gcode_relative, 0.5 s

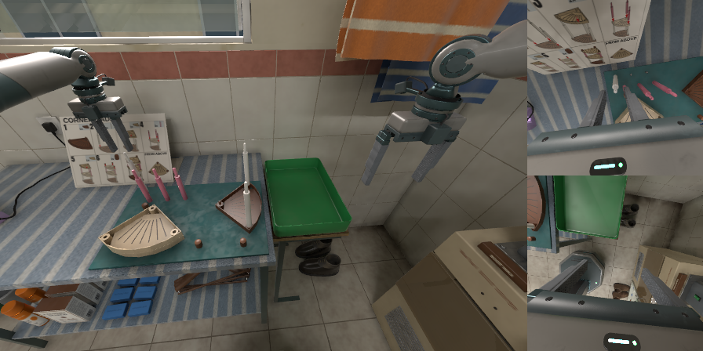R 476 -369 267, 0 0 -100, 0 -100 0, 128. L 755 439 228, 0 0 -100, -1 -100 0, 42. Base. Camera 140 -8 582, 76 -7 -64, -9 -100 0

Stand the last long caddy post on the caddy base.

T2 G91 G1 X-0.3 Y0.1 Z-65.4 A0.0 B0.1 C0.5 S42.3
